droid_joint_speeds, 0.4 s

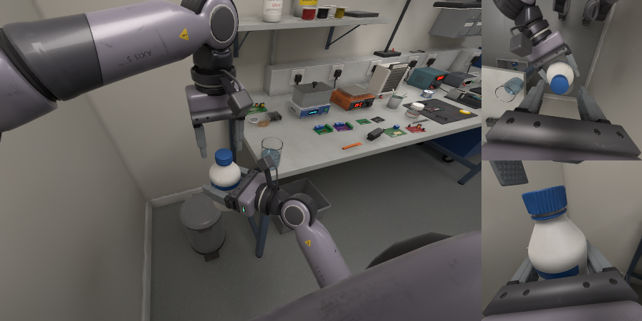R joints -5 0 -11 124 -142 47 -34, 460 -74 962, 78 61 -16, 62 -79 1, 76. L joints 106 -10 -89 60 -76 97 -110, 442 -83 1080, 0 0 -100, 1 100 0, 62. Torso joints 391. Camera 138 -26 1321, 70 -23 -68, -31 -95 0

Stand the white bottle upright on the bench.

[-0.14, 0.31, 0.40, 0.12, 0.37, -0.06, 0.01, 0.29, 0.07, -0.02, 0.05, -0.07, 0.04, 0.08, -0.03, 0.34, 0.000]
